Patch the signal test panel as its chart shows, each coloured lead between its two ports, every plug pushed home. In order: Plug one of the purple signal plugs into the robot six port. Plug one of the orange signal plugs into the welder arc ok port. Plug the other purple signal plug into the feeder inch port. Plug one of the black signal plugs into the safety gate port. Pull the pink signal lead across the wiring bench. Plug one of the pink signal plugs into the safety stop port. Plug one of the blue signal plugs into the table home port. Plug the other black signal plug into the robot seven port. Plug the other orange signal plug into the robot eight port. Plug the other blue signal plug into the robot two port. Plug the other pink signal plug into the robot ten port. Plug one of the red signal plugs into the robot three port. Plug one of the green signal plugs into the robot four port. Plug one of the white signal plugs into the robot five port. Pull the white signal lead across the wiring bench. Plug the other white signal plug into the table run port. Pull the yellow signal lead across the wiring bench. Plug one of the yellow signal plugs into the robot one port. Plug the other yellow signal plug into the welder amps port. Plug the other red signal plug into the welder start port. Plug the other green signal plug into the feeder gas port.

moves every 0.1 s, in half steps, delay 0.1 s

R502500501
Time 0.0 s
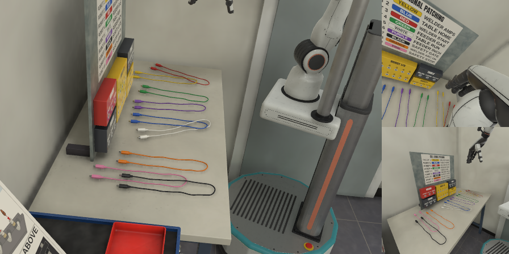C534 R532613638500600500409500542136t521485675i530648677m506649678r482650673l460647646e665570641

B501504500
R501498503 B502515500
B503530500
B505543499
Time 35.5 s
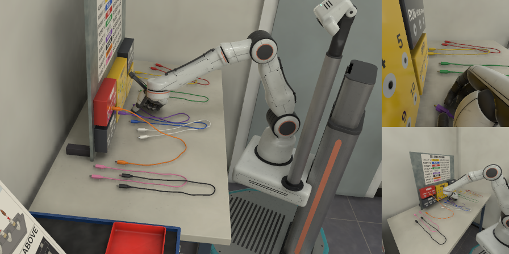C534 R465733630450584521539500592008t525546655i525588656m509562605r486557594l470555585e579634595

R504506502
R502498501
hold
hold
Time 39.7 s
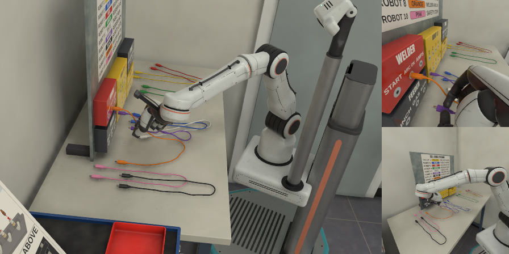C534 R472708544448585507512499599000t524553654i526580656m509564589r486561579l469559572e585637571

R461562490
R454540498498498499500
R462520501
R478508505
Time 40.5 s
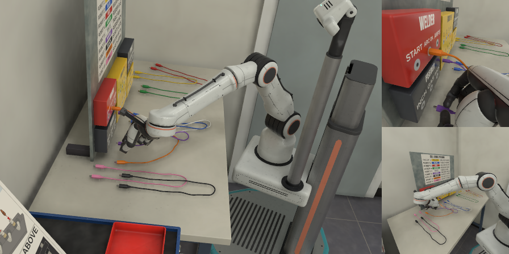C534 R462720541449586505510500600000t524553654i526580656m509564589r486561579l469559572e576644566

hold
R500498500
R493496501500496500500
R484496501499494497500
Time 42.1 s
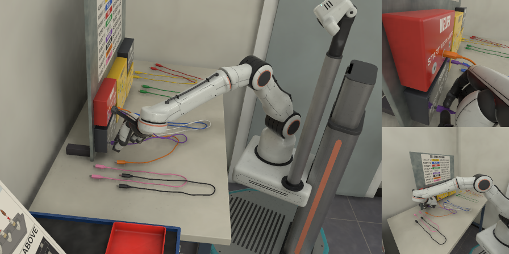C534 R455720541451587503506500600000t523553654i526580656m509564589r485561579l469559572e572647565

R497498501t504522488i504478486
R496498500t504522488i503477486r500500499
R496500500
R494500499
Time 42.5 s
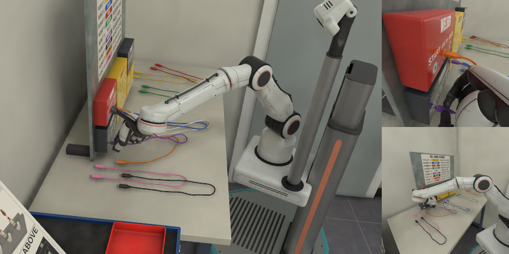C534 R455720541451587503506500600000t523553654i526580657m509563589r486561580l469559572e571647565

R491500500
R489500499
R487500498
R485500499
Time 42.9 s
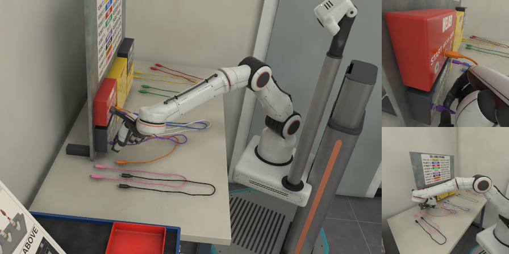C534 R454720541451587503507501600000t523554654i526581657m509563589r486561579l469559572e571648564

R482498500
R485498499
R484498501
hold
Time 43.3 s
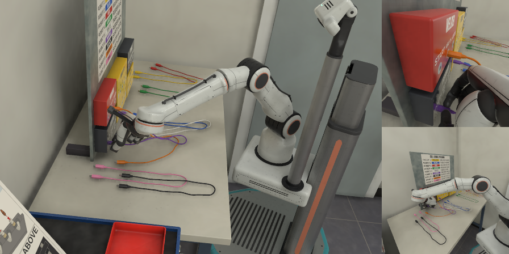C534 R453720541451587503507501600000t522554654i526581657m509563589r486561579l469559572e570649564

R485498499
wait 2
R491500500t505519490i504479488m500500501r500500501l500500501
R496500500t504508495i502489493m500499506r500497504l501500504
R498498499t503496500i500502498m500499508r500497509l501497509
R500498500t502492501i499507500m500497512r500498507l501497510
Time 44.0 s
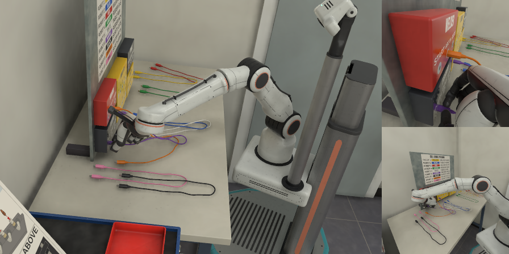C534 R453720541450587503507501600000t522554653i526581657m509563592r486560581l469559574e570649564

Rt502491502i499507501m500500508
R504498500i499505501m499501507r500500503l501499504
R520488501t500499500i500501500m499501503r500500503
R538478501i500499500m500500502r500500503
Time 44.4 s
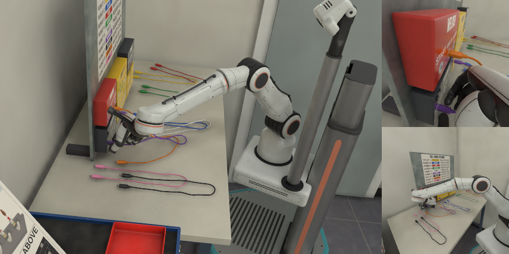C534 R452720541450587503506500600009t525545655i525589657m509562604r486558589l469556584e570649564

R556478499r500500503
R570486494
R566482474502498501500
R552474448
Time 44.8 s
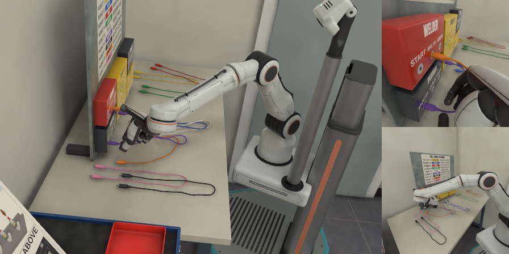C534 R464717540450587502506501600008t525546654i525588657m509562605r486557593l470555585e578642567

R535478424
R520488409501500498500
R514498402
R515502401
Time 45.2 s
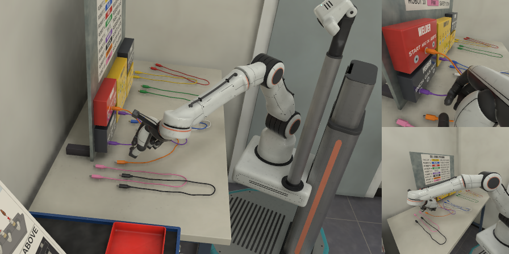C534 R472713524450586503505500600008t525546654i525588657m509562605r486557593l470555585e580644561

R516508399
R514516407499498502500
R505538431
R492558458
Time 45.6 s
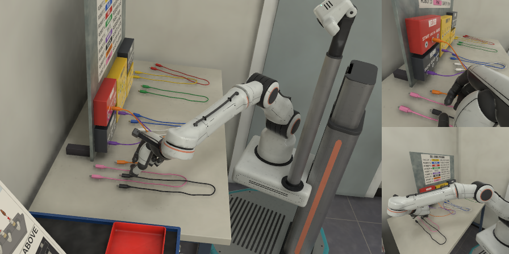C534 R475714503450587503505499600008t525546654i525588657m509562605r486557593l470555585e576657547

R485558481
R485540495
R490518502
R498504504498498499500
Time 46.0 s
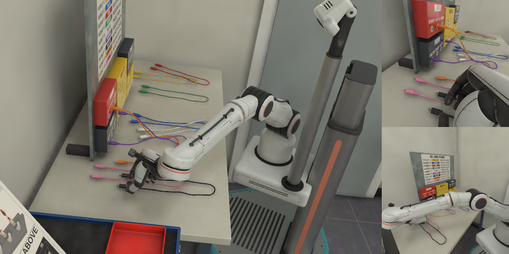C534 R472725497449586503505499600008t525546654i525588657m509562605r486557593l470555585e573665541

R502498501
hold
hold
R498502504
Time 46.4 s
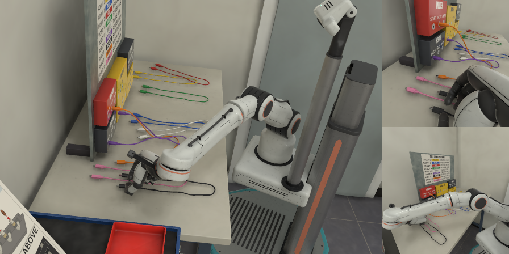C534 R472726497450586502504499600008t525546654i525588657m509562605r486557593l470555585e573665542

R496506505
R496508505
R496506503
R496506503
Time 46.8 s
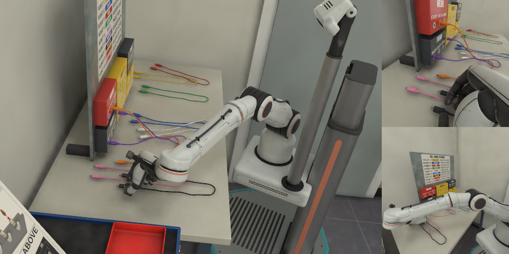C534 R471728497450586502504500600008t525546654i525588657m509562605r486557593l470555585e572665542

R496506503
R496508503
R497508501
R497508501
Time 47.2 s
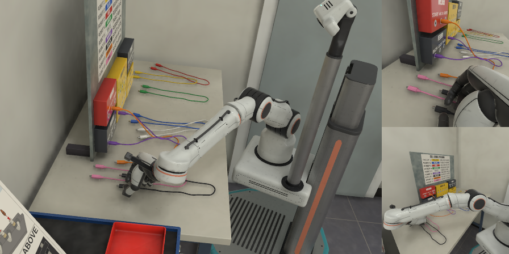C534 R470729498450586502504500600008t525546654i525588657m509562605r486557593l470555585e572666542

R498508499
R499506497
R501506498
R500504500
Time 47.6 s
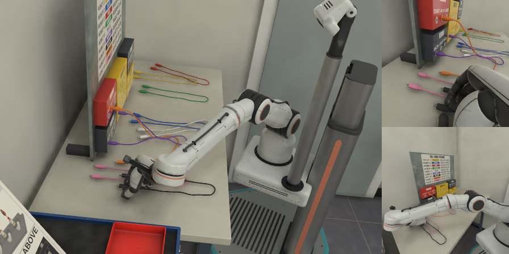C534 R469732497450586502504499600008t525546654i525588657m509562605r486557593l470555585e571668541

R500506500
R502504501
R502504501
R502498501
